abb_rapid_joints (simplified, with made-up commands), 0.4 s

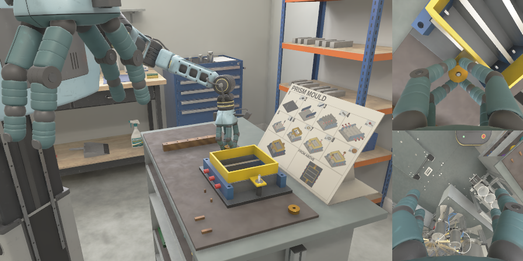R joints -43 132 60 104 -59 90 138, 427 -197 454, 0 0 -100, 0 100 0, 112, tips 19 -66 131, 19 66 131, -19 66 131, -19 -66 131. L joints -48 62 27 99 -105 65 -98, 302 516 89, 13 -13 -98, -2 -99 13, 3, tips 20 9 131, 19 -10 131, -19 -7 129, -19 10 131. Torso joints 886. Base. Camera 658 -402 539, -44 82 -37, 89 46 -3
T_ROB_R: MoveAbsJ [-42.9,132.2,59.9,104.4,-58.8,90.0,138.5], v10, fine, tool0;
T_ROB_R: g_MoveTo 111.7;
T_ROB_R: Set_thumb [18.6,-65.9,131.2];
T_ROB_R: Set_index [18.6,65.7,131.2];
T_ROB_R: Set_middle [-18.6,65.7,131.2];
T_ROB_R: Set_ring [-18.6,-65.7,131.2];
T_ROB_L: MoveAbsJ [-47.5,62.2,27.4,99.0,-104.9,64.8,-98.3], v10, fine, tool0;
T_ROB_L: g_MoveTo 3.1;
T_ROB_L: Set_thumb [19.7,9.4,130.7];
T_ROB_L: Set_index [18.6,-10.0,130.9];
T_ROB_L: Set_middle [-18.6,-6.9,129.2];
T_ROB_L: Set_ring [-18.6,10.3,130.5];
Set_torso [886.2];
Set_base [0.0,0.0,0.0];

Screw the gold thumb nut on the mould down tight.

T_ROB_R: MoveAbsJ [-42.8,132.2,60.0,104.4,-58.8,90.0,138.5], v10, fine, tool0;
T_ROB_L: MoveAbsJ [-52.0,65.0,28.7,99.4,-102.3,61.1,-151.1], v50, fine, tool0;
T_ROB_L: g_MoveTo 3.2;
T_ROB_L: Set_thumb [18.8,9.2,131.0];
T_ROB_L: Set_index [18.6,-9.6,130.3];
T_ROB_L: Set_middle [-18.6,-9.1,130.3];
T_ROB_L: Set_ring [-18.6,8.8,130.2];
